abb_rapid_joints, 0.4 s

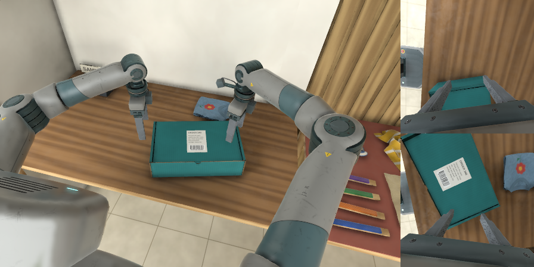R joints 101 25 -104 71 -77 81 -30, 745 -168 147, 4 5 -100, 96 -28 2, 81. L joints 83 29 -74 84 81 -102 -20, 692 174 133, 3 1 -100, 96 28 3, 96. Torso joints 648. Base. Camera 12 -185 840, 70 14 -70, 23 -97 3
T_ROB_R: MoveAbsJ [101.0,25.2,-103.6,71.0,-77.2,81.1,-29.8], vmax, fine, tool0;
T_ROB_R: g_MoveTo 81.1;
T_ROB_L: MoveAbsJ [83.2,29.0,-73.5,84.5,80.9,-101.7,-20.2], vmax, fine, tool0;
T_ROB_L: g_MoveTo 96.3;
Set_torso [647.9];
Set_base [0.0,0.0,0.0];

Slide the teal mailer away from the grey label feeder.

T_ROB_R: MoveAbsJ [99.7,24.8,-104.3,62.7,-76.5,83.5,-55.2], vmax, fine, tool0;
T_ROB_R: g_MoveTo 91.1;
T_ROB_L: MoveAbsJ [82.5,29.6,-73.3,87.9,81.7,-102.5,-17.3], vmax, fine, tool0;
Set_base [0.0,-0.1,0.0];
